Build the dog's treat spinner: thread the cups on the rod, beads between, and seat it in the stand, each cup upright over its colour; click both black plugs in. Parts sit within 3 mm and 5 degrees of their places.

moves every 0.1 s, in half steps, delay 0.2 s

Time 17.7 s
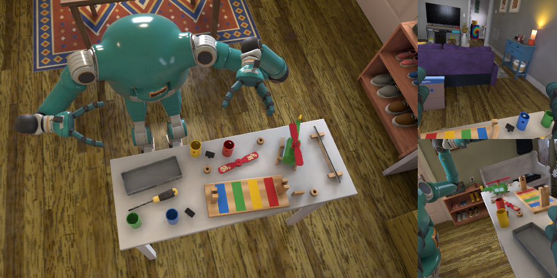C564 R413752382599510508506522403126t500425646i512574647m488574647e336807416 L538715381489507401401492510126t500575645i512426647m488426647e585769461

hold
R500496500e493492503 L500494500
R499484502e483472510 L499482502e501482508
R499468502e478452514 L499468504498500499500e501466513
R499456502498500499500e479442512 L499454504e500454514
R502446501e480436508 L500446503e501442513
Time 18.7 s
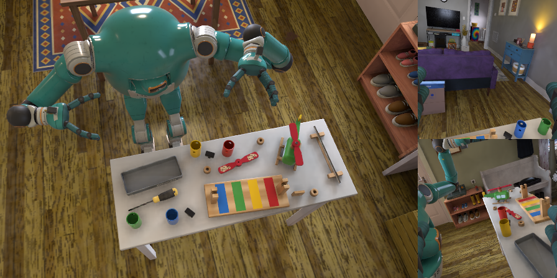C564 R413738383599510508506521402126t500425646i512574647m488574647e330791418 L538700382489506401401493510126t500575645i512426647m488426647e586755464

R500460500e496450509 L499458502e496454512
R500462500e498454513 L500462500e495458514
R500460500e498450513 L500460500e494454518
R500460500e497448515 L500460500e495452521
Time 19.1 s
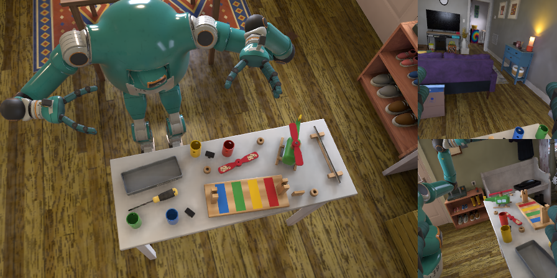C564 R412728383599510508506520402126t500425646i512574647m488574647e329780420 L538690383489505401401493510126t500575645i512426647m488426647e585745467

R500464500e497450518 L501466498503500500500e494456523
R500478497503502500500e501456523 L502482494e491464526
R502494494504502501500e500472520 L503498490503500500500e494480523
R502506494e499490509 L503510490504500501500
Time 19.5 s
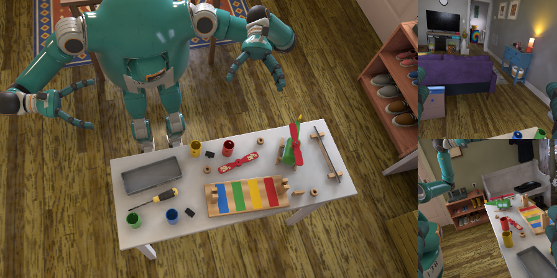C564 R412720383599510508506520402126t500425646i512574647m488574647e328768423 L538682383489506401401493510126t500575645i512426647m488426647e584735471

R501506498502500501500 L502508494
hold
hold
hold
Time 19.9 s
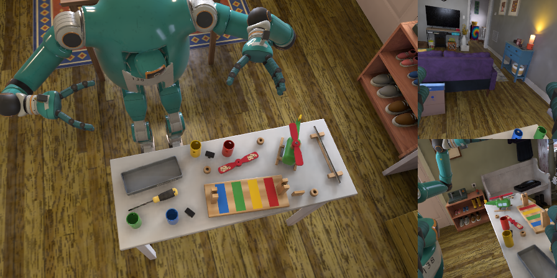C564 R413721382599510508505523403126t500425646i512574647m488574647e328765426 L538684381489508401401492510126t500575645i512426647m488426647e583733474

B501501500
B502505500
R501498498 B505511500
B508517500
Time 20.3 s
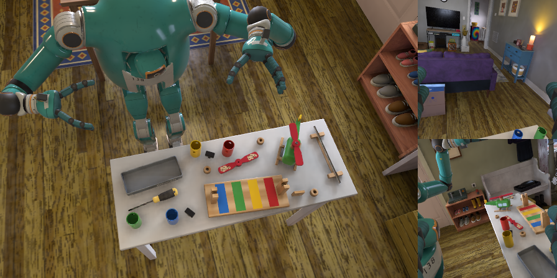C564 R413720382599510508505522403126t500425646i512574647m488574647e328765426 L538683381489508401401492510126t500575645i512426647m488426647e583732474

B511522500
B513526500
B514530500
B516533500
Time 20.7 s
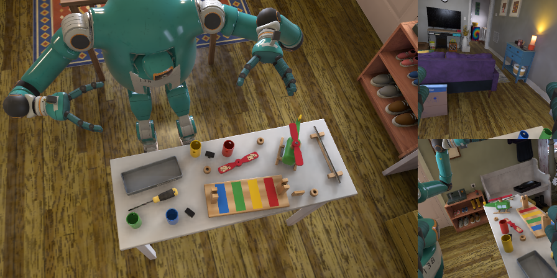C564 R422720380599510508505522403126t500425646i512574647m488574647e335765424 L547683379489508401401492510126t500575645i512426647m488426647e590732472

B517534500
B517535500
B517536500
B517535499
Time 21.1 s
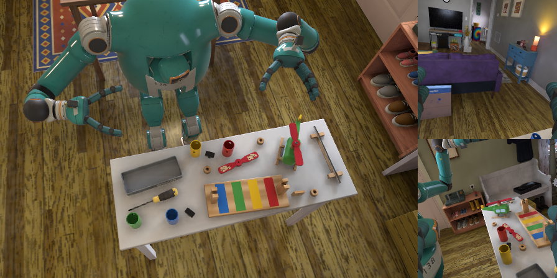C564 R437720377599510508505522403126t500425646i512574647m488574647e351765420 L563683376489508401401492510126t500575645i512426647m488426647e605732469

B516533499
B515530500
B513527500
B511523500
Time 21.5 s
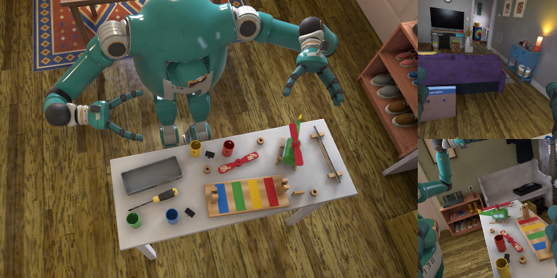C564 R454720373599510508505522403126t500425646i512574647m488574647e367765417 L579683372489508401401492510126t500575645i512426647m488426647e622732465

B508518500
B506512500
B503506500
hold
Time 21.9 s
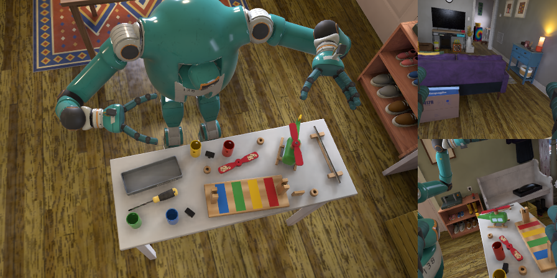C564 R464720371599510508505522403126t500425646i512574647m488574647e378765414 L590683370489508401401492510126t500575645i512426647m488426647e633732462

hold
hold
hold
hold
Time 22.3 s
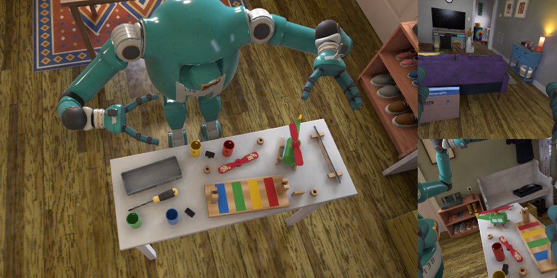C564 R464720371599510508505522403126t500425646i512574647m488574647e380765414 L590683370489507401401492510126t500575645i512426647m488426647e635732462

hold
R502504497499500502500
R510508493495498504500
R519514484491496506500
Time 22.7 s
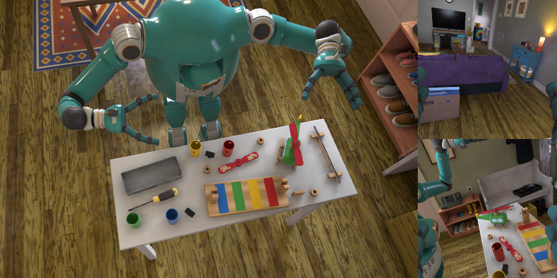C564 R464720371599510508505522403126t500425646i512574647m488574647e380765414 L590683370489507401401492510126t500575645i512426647m488426647e635732462

R526522477489494509500
R533530474486492512500
R541538470484490516500e527494455 L500500500
R548544468480488518500
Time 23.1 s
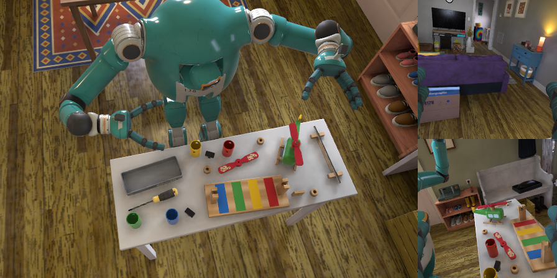C564 R469724367598516511508516402126t500425646i512574647m488574647e382764410 L590683370489507401401492510126t500575645i512426647m488426647e635732462

R554550465477486523500
R557556462473486527500
R557560462469482530500
R554564462467480533500
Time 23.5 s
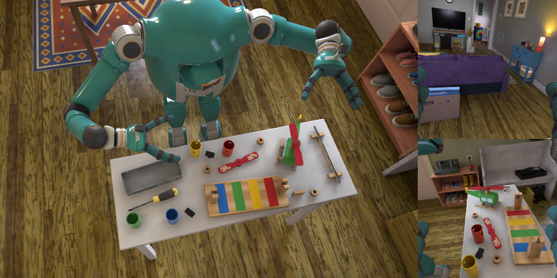C564 R480735360593533517517502401126t500425646i512574647m488574647e388762399 L590683370489508401401492510126t500575645i512426647m488426647e635732462

R551568460465478539500e541456439
R543570457463476542500e540448440
R533568454461476544500e542444444
R520562451460476545500e543444450
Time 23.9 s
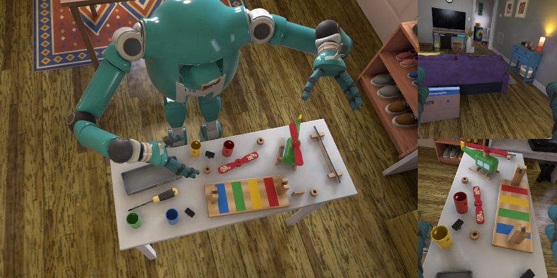C564 R491750351577560519535485408126t500425646i512574647m488574647e398754385 L590683370489507401401492510126t500575645i512426647m488426647e635732462

R507554446462474546500e543440454
R495548442463476548500e542438459
R483536441465478549500e539440466
R474524440465478549500e537440470
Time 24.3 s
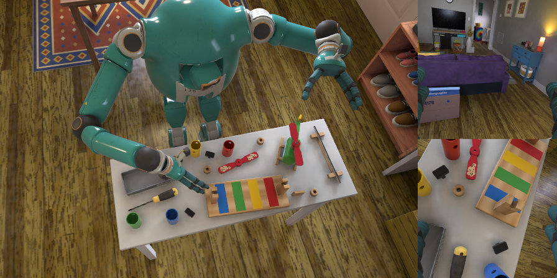C564 R494764340548587511559477423126t500425646i512574647m488574647e407742374 L590683370489507401401492510126t500575645i512426647m488426647e635732462

R470512439469480547500e533442474
R464502440471484543500e528446481
R463490444475486539500e525450486
R465486453480490535500e521456491
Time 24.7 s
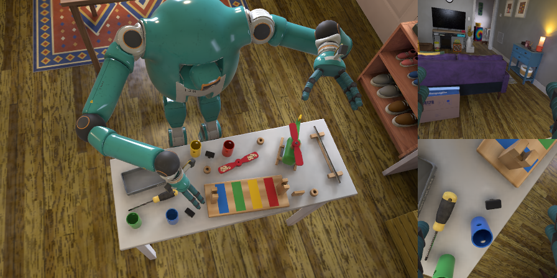C564 R487769326514599494578485439126t500425646i512574647m488574647e415729367 L590683369489508401401492510126t500575645i512426647m488426647e635732462

R469486461485492528500e517466493
R476484468487494522500e513472495
R482488477491496516500
R489492487494498508500
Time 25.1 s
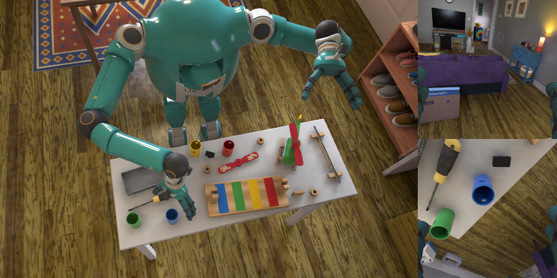C564 R480766316491598480584497447126t500425646i512574647m488574647e420720365 L590683370489507401401492510126t500575645i512426647m488426647e635732462

hold
R500498500499500502500
hold
hold
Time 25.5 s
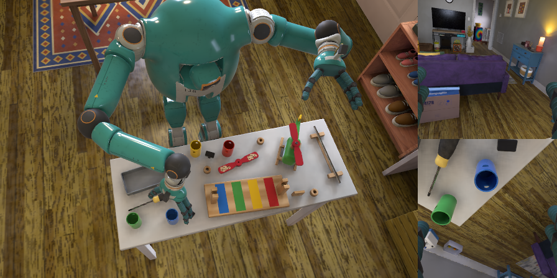C564 R477765314486596477585500448126t500425646i512574647m488574647e421717364 L590683370489507401401492510126t500575645i512426647m488426647e635732462

R502512501t500504500i500496500m500496500 Lt500496500i500504500m500504500
R500526503t500512500i500488500m500488500 Lt500488500i500512500m500512500
R500544503 Lt500488500i500512500m500512500
R502560504t500510499i500489499m500489499 Lt500490500i500511500m500511500
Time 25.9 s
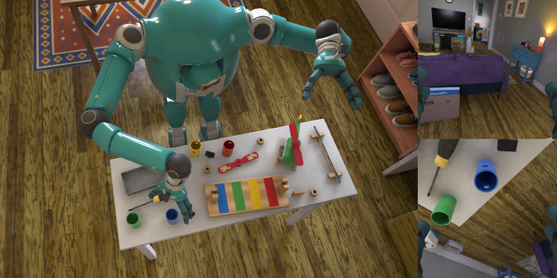C564 R478766314485596476585500448126t500427646i512571647m488571647e421718364 L590683370489507401401492510126t500573646i512429647m488429647e635732462

R502568504t500507499i500490499m500490499 Lt500493500i500511500m500511500
R500564503t500506500i500489500m500489500 Lt500494500i500511500m500511500
R500548503t500506500i500488500m500488500 Lt500494500i500511500m500511500
R502532504t500506500i500487500m500487500 Lt500494500i500511500m500511500
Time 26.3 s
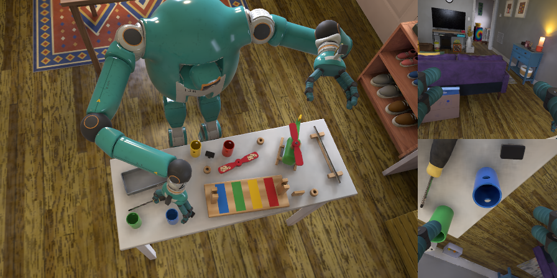C564 R478779314485596476585500448099t500440645i512556646m488556646e421724365 L590683370489508401401492510099t500560646i512444647m488444647e635732462

R502514501t500508500i500488500m500488500 Lt500493500i500504500m500504500
R500504500t500508500i500495500m500495500 Lt500492500i500504500m500504500
Rt500509500i500496500m500496500 Lt500491500i500503500m500503500
Rt500509500 Lt500499500i500504500m500504500
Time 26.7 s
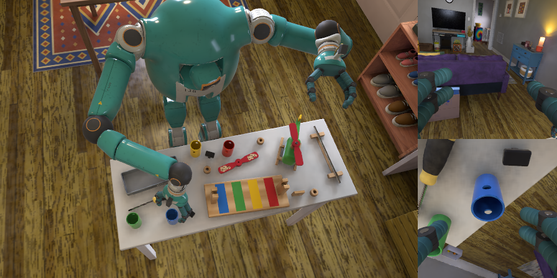C564 R478785315485596476585500448077t500448645i512542646m488542646e421728365 L590683370489507401401492510082t500552646i512454647m488454647e635732462

Rt500498500 Lt500488499i500514499m500514499
Rt500507500i500490499m500490499 Lt500498500i500501500m500501500
Rt500504500i500499500m500499500 Lt500498500
R500506500t500512499i500493499m500493499 Lt500502500
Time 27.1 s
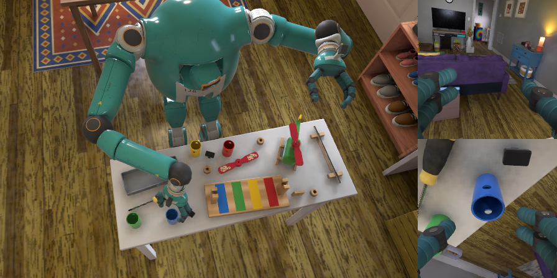C564 R478785315485596476585500448069t500454646i512540646m488540646e421728365 L590683370489507401401492510065t500543646i512462647m488462647e635732462

R501516498501500498500t500502500i500504501m500504501
R501526498
R498534499500502500500t500500501i500501500m500501500
R498538499t500501500i500499500m500499500
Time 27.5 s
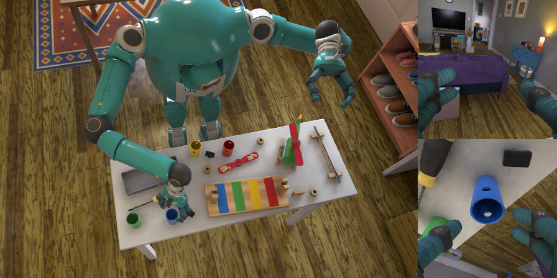C564 R478787315486596477585500448057t500462645i512536646m488536646e421729365 L590683370489507401401492510069t500544646i512458647m488458647e635732462

R500534497t500504500i500496500m500496500
R500524497t500505500i500495500m500495500
R498516499t500505500i500495500m500495500e502500501
R500508500t500505500i500495500m500495500
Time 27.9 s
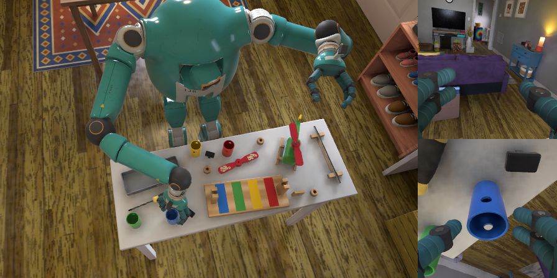C564 R478794314485596477585500447055t500463646i512535647m488535647e422732366 L590683370489507401401492510070t500544646i512457647m488457647e635732462

Rt500505500i500495500m500495500
R500502500t500506500i500495500m500495500
Rt500506500i500495500m500495500
Rt500501500i500495500m500495500
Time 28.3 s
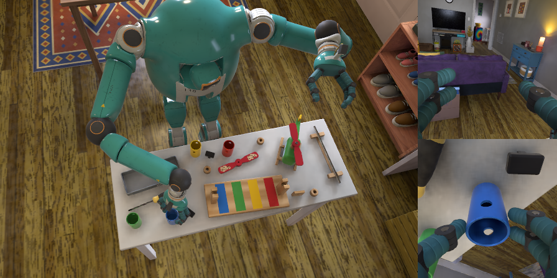C564 R478796314485596477585500447043t500469646i512530647m488530647e422732366 L590683370489507401401492510070t500544646i512457647m488457647e635732462

Rt500507498i500495499m500495499
Rt500521493i500485496m500485496
Rt500533485i500477491m500477491
Rt500535483i500474490m500474490 L500502500t500496500i500504500m500504500
R499492502500498500500t500535484i500472490m500472490 L504510501504500501500t500488500i500512500m500512500
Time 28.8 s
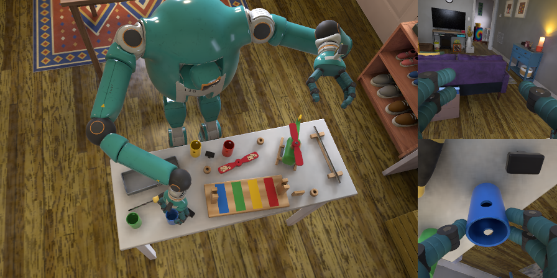C564 R478796314485596477585500447038t500472646i512527647m488527647e422732366 L590683370489507401401492510070t500544646i512457647m488457647e635732462

R499484504500496500500t500534484 L510522503508498499500
R497474510503486500500 L518536506516496499500t500488500i500512500m500512500
R496466519506474499500 L524554507520496500500t500488500i500512500m500512500
R493458530507460500500 L530572509527494500500t500491498i500507499m500507499
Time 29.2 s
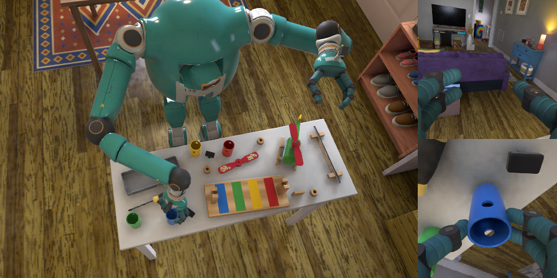C564 R478794314486596476585500448036t500474645i512527646m488527646e422732366 L591685370490510401401492510053t500535646i512466647m488466647e635733463

R491454540510446500500 L537586510533494499500t500497500i500503500m500503500
R488454548511434498500 L542592510538492498500t500493498i500505498m500505498
R487456552511426498500 L543596511538492498500t500482494i500514496m500514496
R485458556508422499500 L543598511538492498500t500496499i500503499m500503499
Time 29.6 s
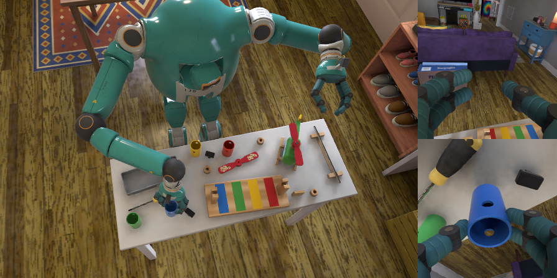C564 R477786321493597479597502475036t500474645i512527646m488527646e414727367 L598701372494529405400492504032t500524645i512475647m488475647e635735469

R487458557507422497500 L543600511540492499500t500490497i500509498m500509498
R488460558505422496500 L543600511541492497500t500510503i500495502m500495502
R487462557502422494500e450472526 L545598510540492496500t500508503i500495502m500495502e500492510
R485464558499424492500 L545598510538492498500
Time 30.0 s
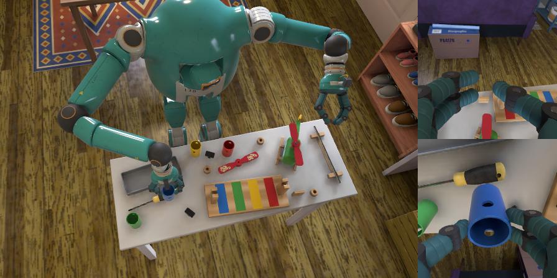C564 R474776333506599484595500532036t500474645i512527646m488527646e402721372 L607723374499556417400493496015t500515643i512483645m488483645e635735475

R487464560496424492500 L543598511538490498500
R487464560494422491500 L543598511538490495500
R487466557493426490500 L545598510538490495500
R487470550493434490500 L545598510540490496500
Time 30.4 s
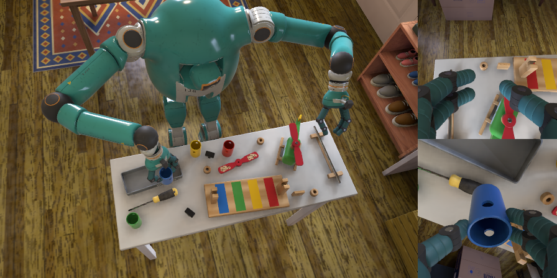C564 R471768345518598490562496579036t500474645i512527646m488527646e391716378 L617745377505577437401497489027t500522645i512479646m488479646e635733477

R491476540494446491500 L543598509537490497500e499508467
R493484530496462495500 L543600509537490497500e496522460
R497490518498474496500 L543600509537490497500e494526454
R499494509 L543596509537490497500e490528451
